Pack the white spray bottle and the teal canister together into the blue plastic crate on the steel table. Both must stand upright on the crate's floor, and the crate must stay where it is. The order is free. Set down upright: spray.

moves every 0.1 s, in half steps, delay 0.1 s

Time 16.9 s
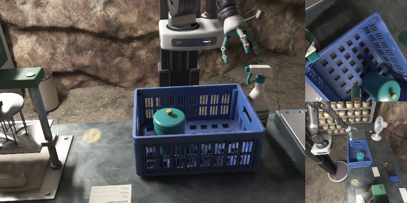C532 R576601480530577443414496449106t500440623i551530623m448530623e543511544

R558510558501486488500
R539510543501490492500
R522506523
hold
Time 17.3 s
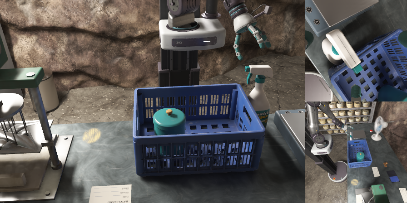C532 R587603491540574446419502442106t500440623i551530623m448530623e546511545

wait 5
R496500498
hold
hold
R498516496504500504500
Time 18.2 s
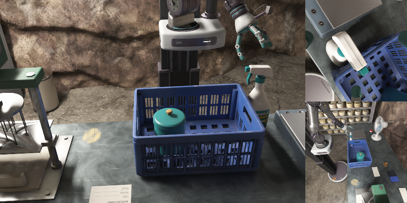C532 R588603491540574447419502442106t500440623i551530623m448530623e547512545

R502536494511500507500
R505556490515500509500
R507570487517500511500t500506500i495497500m505497500
R507574485515500509500i491495500m509495500
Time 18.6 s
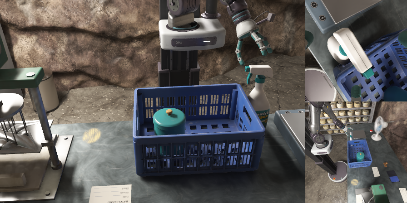C532 R589610490537579452419502442106t500440623i551530623m448530623e551515540

R507570485511500507500i496498500m504498500
R505556488t500502500i496498500m504498500
R503540492t500501500i497499500m503498500
R502530494t500502500
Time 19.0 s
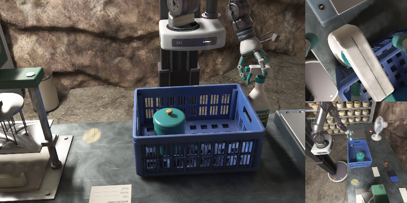C532 R591625487532585458418502442093t500446623i546526623m454526623e559524529

R502526494t500503500m502499500
R500514496t500501500i498499500m502499500
R498504498t500506500i491495500m509495500
Rt500502500i499500500m500500501
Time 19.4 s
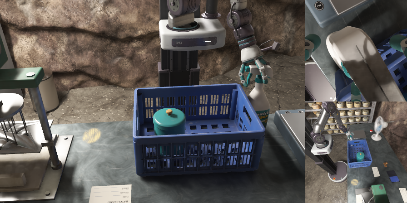C532 R592631486532585458418502442086t500448623i542524623m458524623e562528525

Ri502501500m498501500
hold
hold
Rt500505500i496498500m504498500
